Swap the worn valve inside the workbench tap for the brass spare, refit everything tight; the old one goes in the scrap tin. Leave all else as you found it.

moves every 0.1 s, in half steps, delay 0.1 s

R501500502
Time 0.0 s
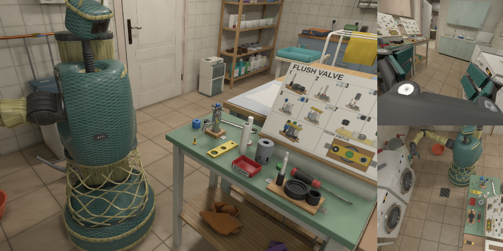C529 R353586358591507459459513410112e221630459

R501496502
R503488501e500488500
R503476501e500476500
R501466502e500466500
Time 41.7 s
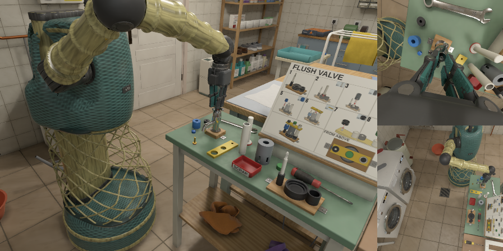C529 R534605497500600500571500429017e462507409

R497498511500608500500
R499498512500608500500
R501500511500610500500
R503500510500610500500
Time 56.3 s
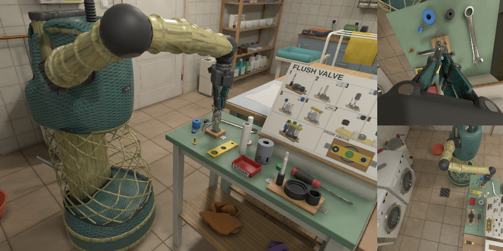C529 R537605496500600500593500537008e467524402

R507500510500394500500
R506500511500396500500
R504500512502396499500
R501500511502396499500
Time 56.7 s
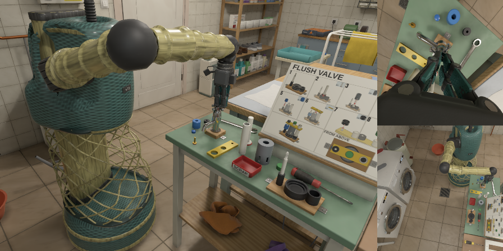C529 R539605497500600500539500592008e470531401

R499500512500396500500
R497500511500394500500
R494500510502394499500
R493500508502406499500
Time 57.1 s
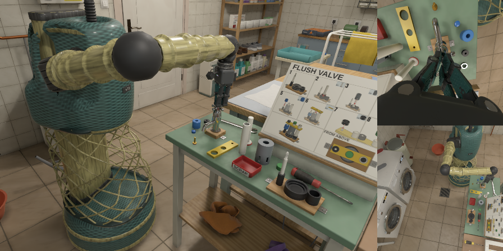C529 R539605500500600500462500593008e472537400

R496500505500444500500
hold
R500500500500498500500
hold
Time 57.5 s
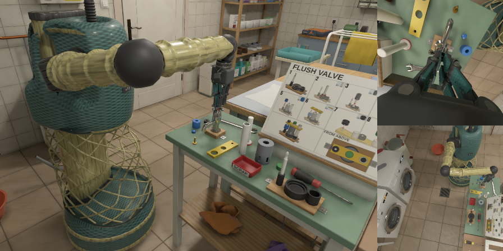C529 R538605501500600500426500567008e473540400

R500500500500500500509
hold
hold
hold
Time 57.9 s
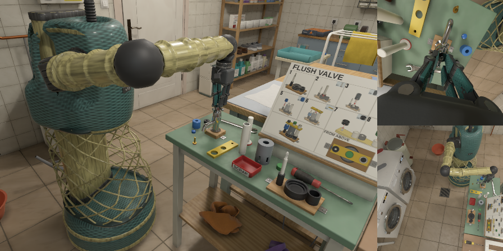C529 R538605501500600500426500567017e473540400

R500498500500504500500
R502498499500522500500
R503498496500544500500
R504498495500572500500e496486502
